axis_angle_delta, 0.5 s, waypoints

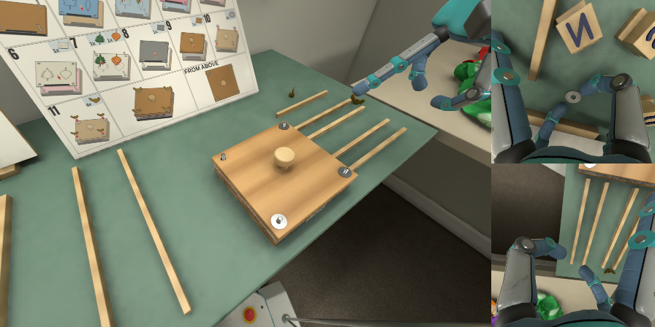R 292 -342 928, 0 -1 -100, 94 -34 0, 26, tips 0 -20 111, 96 0 109, 0 20 112, -96 0 109. L 401 394 800, 0 1 -100, -99 11 0, 26, tips 0 20 111, 95 0 110, 0 -20 111, -91 0 113. Base. Head -20 50. Camera 149 -26 1077, 60 -22 -77, -34 -94 0

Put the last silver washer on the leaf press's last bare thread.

right position: 0.1 0.1 0.0; gripper: 2.6; thumb: 0.0 0.0 0.0; index: 0.0 0.0 0.0; middle: 0.0 0.0 0.0; ring: 0.0 0.0 0.0
left position: 0.0 0.0 -0.3; rotation: -0.18 -0.02 0.98 0.5; gripper: 1.7; thumb: 0.0 -0.5 0.0; index: 0.2 0.0 -0.2; middle: 0.0 0.4 0.0; ring: -0.4 0.0 -0.4
base: 0.0 0.0 0.0
